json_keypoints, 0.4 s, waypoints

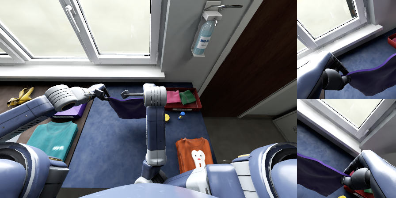R 443 13 288, 9 8 -99, 100 0 9, 0, tips 15 37 126, 16 52 126, 6 45 63, -10 43 56, -22 42 51. L 441 218 288, 9 -25 -96, -100 -1 -9, 0, tips 13 -44 124, 17 -54 126, 6 -45 63, -10 -43 56, -22 -42 51. Base. Head 0 54. Camera 105 2 754, 58 0 -81, 0 -100 0
{"right": {"points": [431.2, 3.4, 406.6, 432.6, 12.8, 286.6, 452.5, 12.9, 288.5], "thumb": [15.2, 37.1, 125.7], "index": [16.5, 51.7, 125.7], "middle": [6.4, 44.9, 62.9], "ring": [-9.9, 43.0, 55.8], "little": [-21.9, 42.0, 50.9]}, "left": {"points": [430.1, 247.5, 403.5, 431.0, 217.6, 286.9, 450.9, 217.7, 288.7], "thumb": [13.3, -44.1, 123.7], "index": [16.5, -53.6, 126.1], "middle": [6.2, -44.7, 62.7], "ring": [-10.0, -42.7, 55.9], "little": [-21.8, -41.8, 50.7]}, "base": [0.0, 0.0, 0.000], "head": [0.000, 0.948]}

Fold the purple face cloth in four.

{"right": {"points": [429.3, 3.9, 406.4, 430.7, 13.3, 286.3, 450.6, 13.4, 288.2], "thumb": [16.8, 60.0, 117.5], "index": [20.4, 32.0, 118.1], "middle": [6.4, 45.0, 62.8], "ring": [-10.2, 42.6, 56.0], "little": [-21.3, 41.5, 51.1]}, "left": {"points": [428.2, 248.1, 403.1, 429.0, 218.2, 286.4, 449.2, 218.3, 288.3], "thumb": [20.8, -82.6, 99.7], "index": [26.0, -10.2, 97.6], "middle": [6.2, -44.7, 63.1], "ring": [-10.1, -42.9, 55.9], "little": [-21.3, -41.6, 50.9]}, "base": [-0.2, 0.0, 0.000]}
